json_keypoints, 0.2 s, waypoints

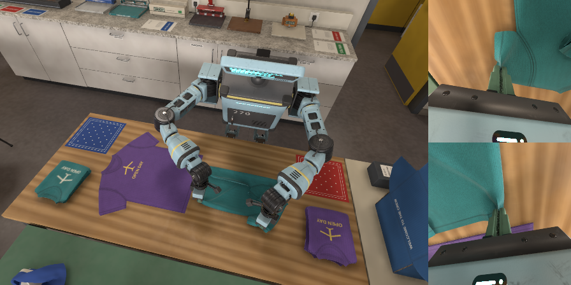R 583 -172 825, 7 0 -100, 100 0 7, 2. L 655 132 844, 6 0 -100, -91 41 -6, 3. Base. Camera 1129 -28 1865, -66 -11 -74, -20 98 4
{"right": {"points": [574.4, -171.4, 944.5, 572.1, -171.6, 824.0, 594.4, -171.7, 825.6]}, "left": {"points": [647.5, 132.0, 963.3, 644.1, 136.7, 842.9, 665.2, 127.0, 844.2]}, "base": [0.0, 0.0, 0.000]}

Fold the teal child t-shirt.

{"right": {"points": [564.4, -171.4, 950.6, 570.6, -171.6, 830.4, 590.4, -171.7, 833.1]}, "left": {"points": [631.7, 132.4, 983.8, 634.0, 135.6, 863.4, 654.2, 128.2, 865.5]}, "base": [-0.1, 0.0, 0.000]}
